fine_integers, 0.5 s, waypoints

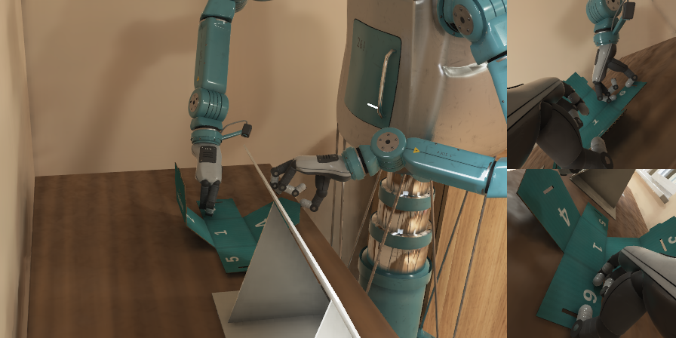R 467 -3 -2, 0 1 -100, 32 95 1, 21, tips 16 22 106, 17 72 108, 6 44 75. L 340 104 56, 43 -15 -89, -84 29 -46, 25, tips 17 -20 106, 16 -75 107, 6 -44 74. Base. Camera 830 1206 633, -32 -86 -39, -94 33 5
46724,-257,-231,5145,30973,195,2108,1644,2181,10634,1661,7209,10754,621,4367,7466,33970,10438,5598,-16348,22878,-5517,2457,1655,-1988,10567,1628,-7537,10706,608,-4354,7431,0,0,0

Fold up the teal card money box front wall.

46521,-398,-884,5109,31005,17,2407,1593,2048,10737,1569,7645,11056,622,4368,7477,41811,9955,11144,-16128,22554,-6006,2476,1652,-2042,10569,1613,-7538,10698,617,-4381,7387,-8,13,1
